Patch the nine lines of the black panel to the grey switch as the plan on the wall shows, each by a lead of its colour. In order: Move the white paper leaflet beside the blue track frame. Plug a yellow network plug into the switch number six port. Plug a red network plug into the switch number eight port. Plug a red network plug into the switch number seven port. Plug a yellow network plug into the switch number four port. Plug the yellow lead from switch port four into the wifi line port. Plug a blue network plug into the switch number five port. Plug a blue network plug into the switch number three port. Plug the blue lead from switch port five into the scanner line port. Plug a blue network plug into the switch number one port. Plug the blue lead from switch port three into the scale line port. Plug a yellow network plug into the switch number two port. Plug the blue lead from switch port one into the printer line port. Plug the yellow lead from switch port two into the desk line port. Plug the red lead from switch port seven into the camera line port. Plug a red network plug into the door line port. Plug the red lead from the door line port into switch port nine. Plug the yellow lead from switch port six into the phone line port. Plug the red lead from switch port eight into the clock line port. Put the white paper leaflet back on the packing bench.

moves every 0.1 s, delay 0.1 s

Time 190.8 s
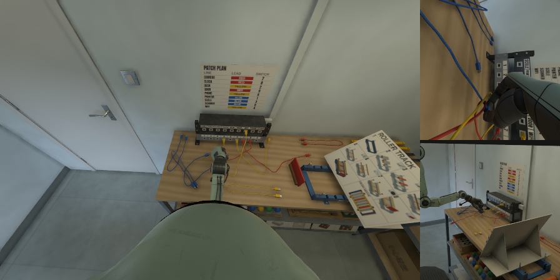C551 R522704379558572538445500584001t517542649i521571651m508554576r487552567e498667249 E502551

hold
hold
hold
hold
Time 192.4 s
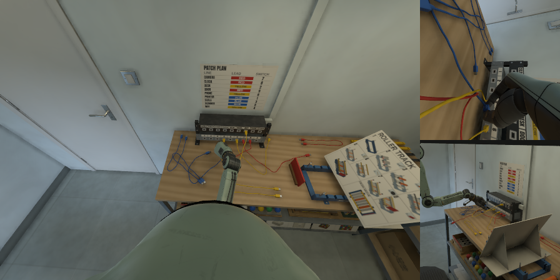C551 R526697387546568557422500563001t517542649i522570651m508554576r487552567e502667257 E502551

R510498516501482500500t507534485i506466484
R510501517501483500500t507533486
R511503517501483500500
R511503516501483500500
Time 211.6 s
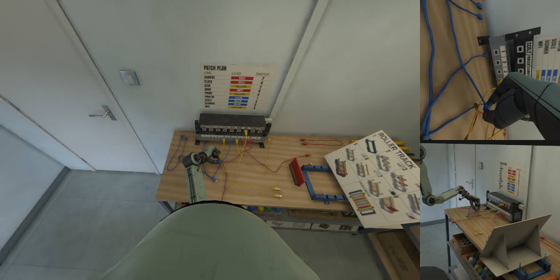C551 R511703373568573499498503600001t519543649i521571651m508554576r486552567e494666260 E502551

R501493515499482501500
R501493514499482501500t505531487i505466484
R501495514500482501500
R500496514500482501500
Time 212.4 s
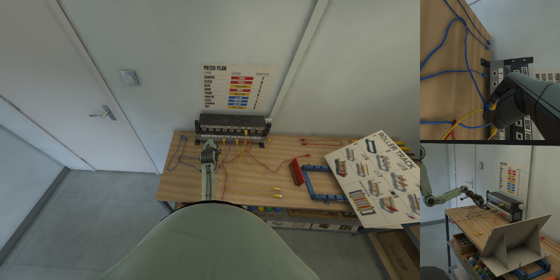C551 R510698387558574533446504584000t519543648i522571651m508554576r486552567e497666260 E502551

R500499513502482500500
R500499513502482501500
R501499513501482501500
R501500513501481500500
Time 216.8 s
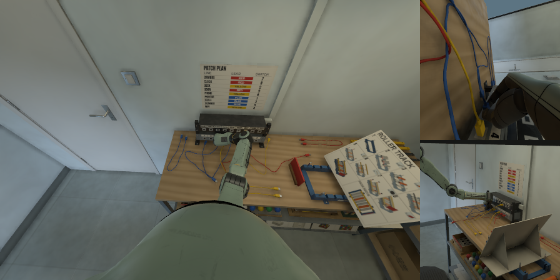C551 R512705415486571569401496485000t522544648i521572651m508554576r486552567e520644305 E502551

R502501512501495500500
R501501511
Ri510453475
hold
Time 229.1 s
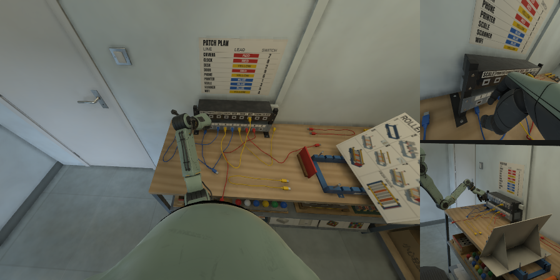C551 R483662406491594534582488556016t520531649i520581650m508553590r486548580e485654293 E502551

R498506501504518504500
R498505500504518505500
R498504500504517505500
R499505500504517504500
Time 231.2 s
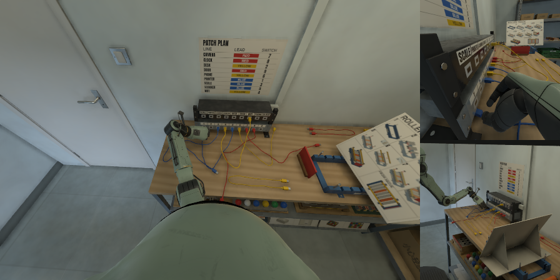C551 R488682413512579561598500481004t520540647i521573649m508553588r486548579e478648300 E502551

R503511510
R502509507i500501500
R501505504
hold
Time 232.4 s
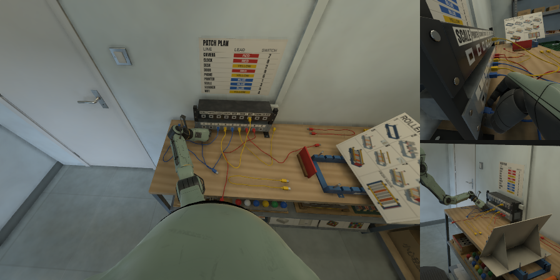C551 R490688419515572568598500478012t520535648i521578650m508553590r486548580e478646303 E502551

Rt499503500i500497500
Rt499504500i500496500
Rt499504500i500496500
R501502500t499505500i501496500
Rt499505500i501496500
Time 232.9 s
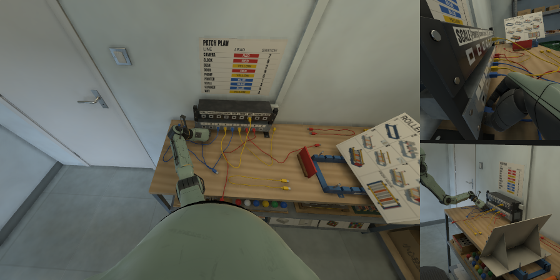C551 R490688419515572568598500479007t521537649i521574650m508553590r486548580e478646303 E502551

Rt499505500i501496500
Rt499501500i500499500
Rt499512496i501489496m500500498r500500498
Rt501524491i504478491m500499496r500500496
Rt502532487i505471487
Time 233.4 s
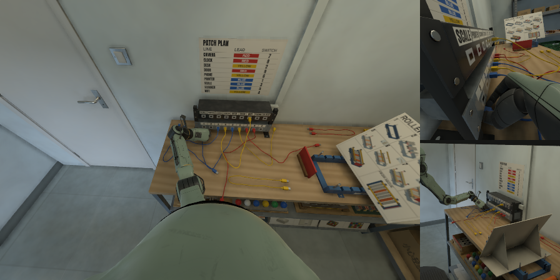C551 R490688420515572568598500479003t521540649i521571650m508553589r486548579e478646303 E502551

Rt502530487m500500496r500500496
Rt502530488i504471487m500500496r500500497
R500500495m500500496r500500497
R498497487m500500496r500501497
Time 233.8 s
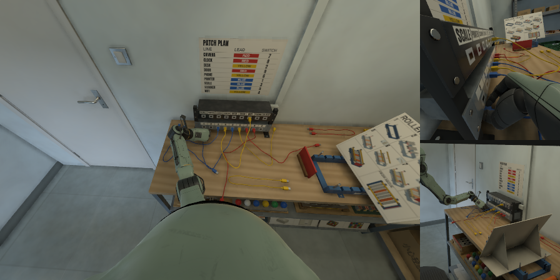C551 R490689419515572568598500478000t521542648i522570650m508552584r486548574e478646303 E502551

R496496483
R496495485m500500496r500501497
R498496487t503527489i505473488r500501497
R499496488t502519493i503480493m500500497r500501497
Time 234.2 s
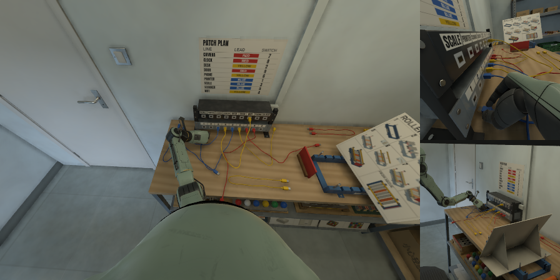C551 R489687413515572568598500479000t520542648i521570650m508552579r486549571e478650297 E502551

R499493486t501513496i502487496m500501497r500501497
R499487482t502513496r500501498
R499481480m500502499r500502499
R499474482t502515495i503484494m500501500r500501500
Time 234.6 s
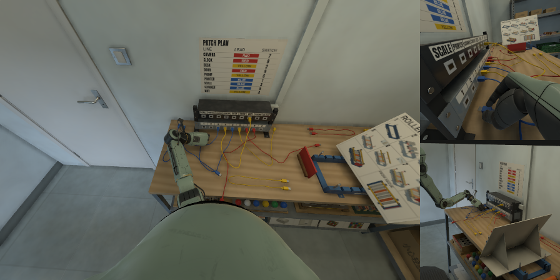C551 R488684406515572568598500479002t520542648i521571650m508553575r486551567e479654291 E502551

R499474487t502518494i503481493
R500480492t503521493i504478492
R500487497t503524491i504476490
Rt503523492i504477491
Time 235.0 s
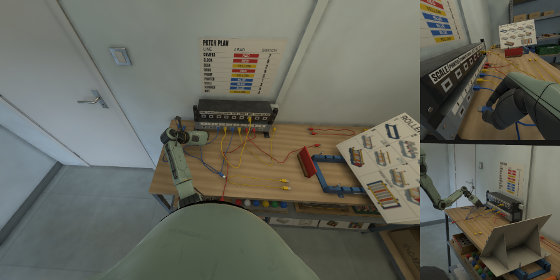C551 R488673400515572568598500479002t520542648i521571650m509554575r486552567e480656287 E502551

Rt502515495i503485494m500500499
R500500500t502513496i502487495
Rm499500500
Rm500500501
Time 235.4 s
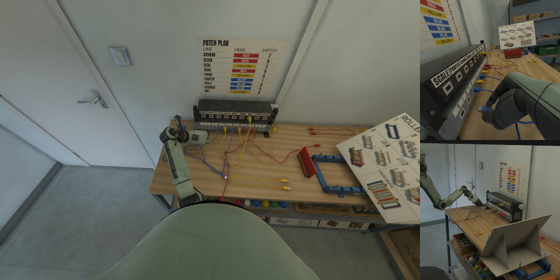C551 R488672400515572568598500478002t520542648i522571650m509554575r486552567e479656288 E502551

hold
hold
hold
R503488501
R508476502499499500500
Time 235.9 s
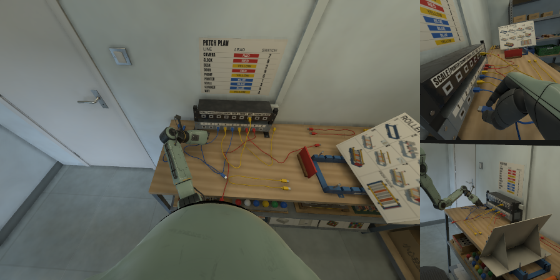C551 R488672400515572568598500478002t520542648i521571650m509554575r486552567e479656288 E502551

R519469503498497500500
R529466505498496500500
R533464506499496500500
R534465506499496500500
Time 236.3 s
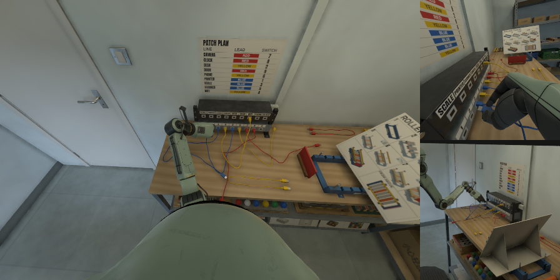C551 R497657402512574567599500483002t520542648i521571650m509554575r486552567e482655291 E502551

R529470504500497500500
R523476503500497500500
R516488504
R511500506500499499500
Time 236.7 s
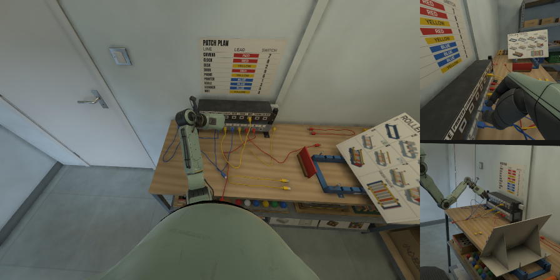C551 R509645404508574567599500488002t520542648i521571650m509554575r486552567e487653295 E502551

R506511507500499499500
R502515506
R500510503
hold
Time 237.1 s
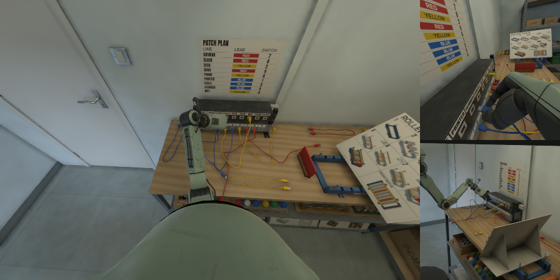C551 R511650406508574566599499489002t520542648i521571650m509554575r486552567e488653295 E502551

hold
R500500500
hold
hold
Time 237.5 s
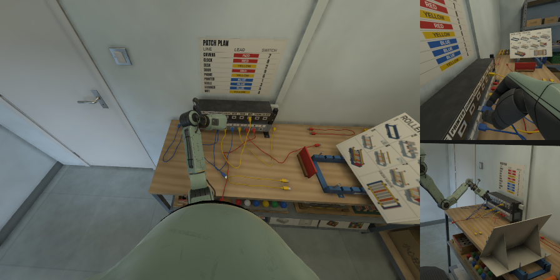C551 R511650406508574567599499489002t520542648i521571650m509554575r486552567e488653295 E502551

hold
hold
hold
R500501506500499500500
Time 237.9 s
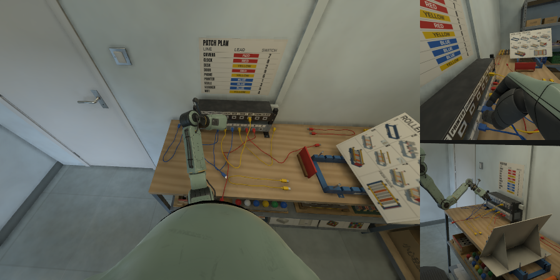C551 R511650406508574567599499489002t520542648i521571650m509554575r486552567e488653295 E502551

R500502512
R500502512500499501500
R500500510
R500500508500501500500
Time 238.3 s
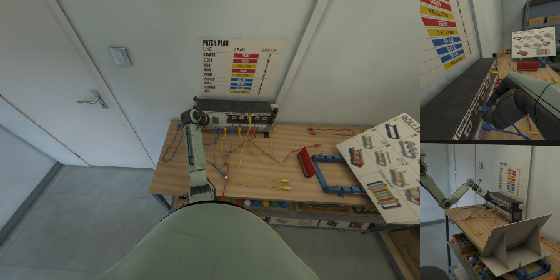C551 R511651411506574567600500491002t520542648i521571650m509554575r486552567e489652297 E502551

R500501507500503500500
R500501506t503515495i502485495
Rt504518494i503482494
R500501502t505521493i504479492
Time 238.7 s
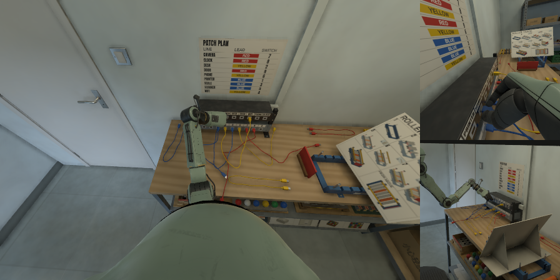C551 R511651413508574566599500488002t520542648i521571650m509554575r486552567e488650300 E502551

Rt505524491i505476490
Rt505526490i505473489
Rt505529488i504470486
hold
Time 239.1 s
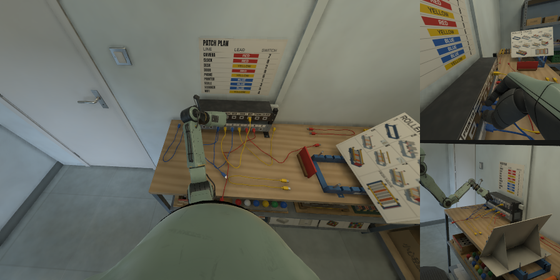C551 R511651413508574566599500488001t520542648i521571650m509554576r486552567e488650300 E502551

Ri506471487
hold
R500501502500501500500t506534485i507466484
R499502505500507500500t507538482i508462480
R498502508500512500500t507539481i508461479
R497501509500513499500
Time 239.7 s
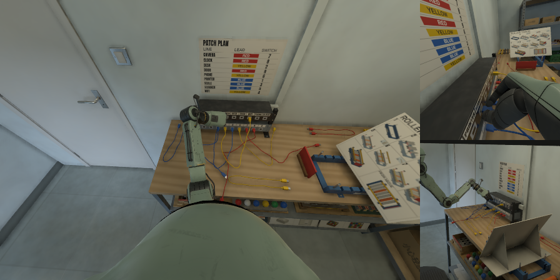C551 R511651414511574566599500484001t519543648i521571650m509554576r486552567e487649302 E502551

R498502510500513500500t509539481
R499503512500511500500
R499503512500509500500t508538481
hold
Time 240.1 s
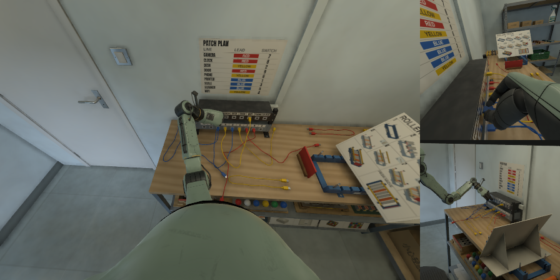C551 R510651415523574563594500465000t516545647i521572650m509554576r486552567e484643309 E502551

hold
R501503508
hold
R501503507t508527488i506467485
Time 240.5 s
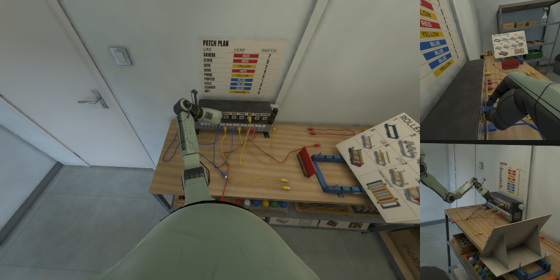C551 R510650416526574562592500461000t514547646i521573650m509554576r486552567e483641312 E502551

R501502503t503510497i502488496
R501501500t501500500i501500500
R501501500t500499500i500501500
R501501500
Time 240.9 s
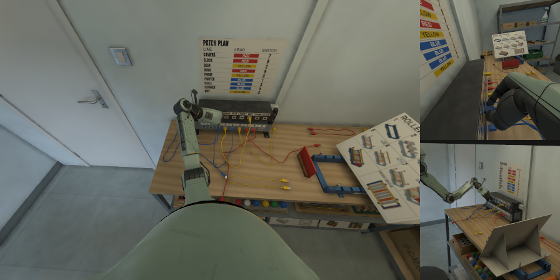C551 R510650415526574562592500461000t514546646i522575651m509554576r486552567e483641310 E502551

R501500499t500499500
R501500497t501498500i500501500
R501502490
R501503482
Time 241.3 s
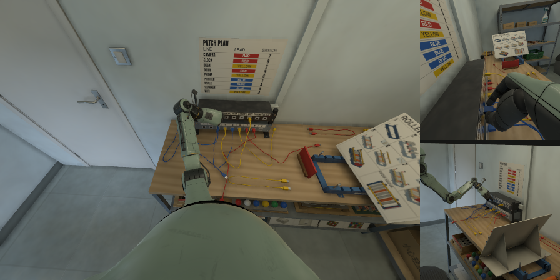C551 R510650414526574562592500462003t513543647i521576651m509554576r486552567e483642309 E502551

R501503482i499500499
R501502486t500501499i499499499
R500502493t502498501i500499500m500498504r500498504
Rt503496502m500499504r500498506
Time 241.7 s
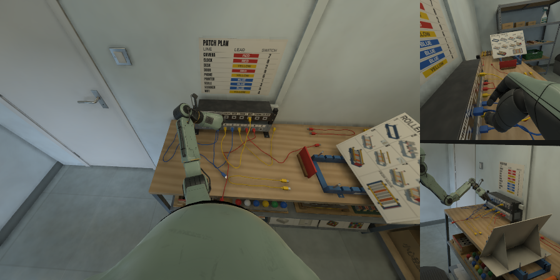C551 R511651408526574562592500462004t514542646i521576650m509554576r486552567e484646304 E502551

Rt504496502m499499509r500499507
Rt504498501i500498500m499500511r500498509
Rt502503501i500495500
Ri500494500r500499504
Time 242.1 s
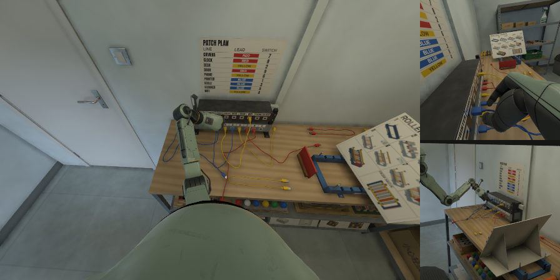C551 R511652407526574562592500462006t518538648i521575650m508552585r486549576e484647303 E502551

Rt500504500i500494500
Rt501505500i501494500
Rt500505500i501494500
Rt500505500i501494500
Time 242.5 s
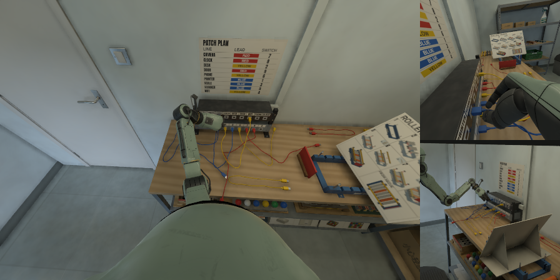C551 R511652407526574562592500462000t519543649i522568651m508553589r486548580e484647303 E502551

Rt501508497i502491497m500500499
Rt501514495i502485495m500500496r500501497
R500500500t500509497i501491497r500500496
R500499501t500508498m500500496
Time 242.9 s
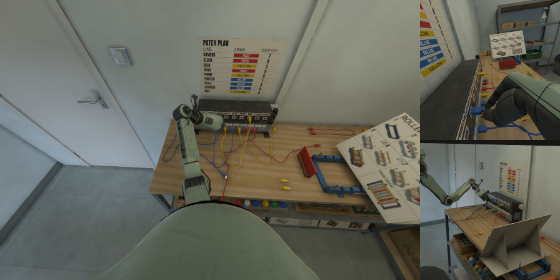C551 R511652407526574562592500462000t520545649i522564651m508553588r486549579e484647304 E502551

R500500508r500500498
R499499514
R498499517500500500500
R498500517t505508498i502489497
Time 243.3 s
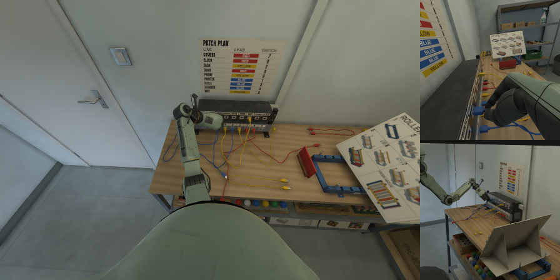C551 R510652410526574562592500461000t516547648i522566651m508553584r486549575e483645306 E502551

R499502515t506505499i502489497
R499502514m500500501
R500503514r500500501
hold
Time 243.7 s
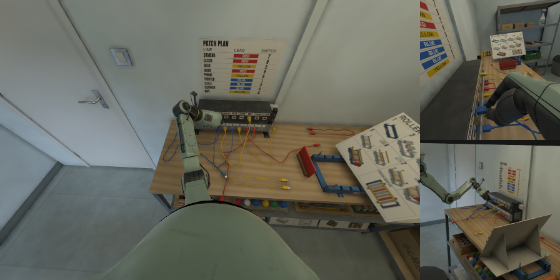C551 R510651413527575561592499460000t514550647i521569652m508553584r486549575e483643310 E502551

Rt506503500
hold
hold
R502504504t506502500i502488497m500500501
R504505496t506496501i501494498m500500502r500500502
